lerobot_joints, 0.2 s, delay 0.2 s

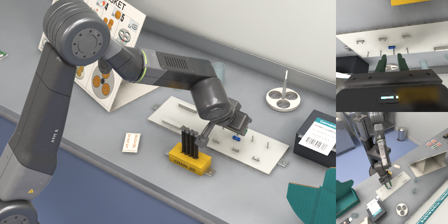R joints 47 38 82 26 29 -41, 469 -461 54, 51 -24 -82, 43 90 0, 31. Torso joints 422. Camera -609 -530 1062, 73 17 -66, 20 -98 -3
{"j1.pos": 47.3, "j2.pos": 38.4, "j3.pos": 82.3, "j4.pos": 25.7, "j5.pos": 29.1, "j6.pos": -41.3, "grip.pos": 28, "t1.pos": 421.9}

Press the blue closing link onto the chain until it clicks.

{"j1.pos": 47.4, "j2.pos": 39.8, "j3.pos": 82.1, "j4.pos": 27.7, "j5.pos": 28.1, "j6.pos": -43.5, "grip.pos": 28, "t1.pos": 421.9}
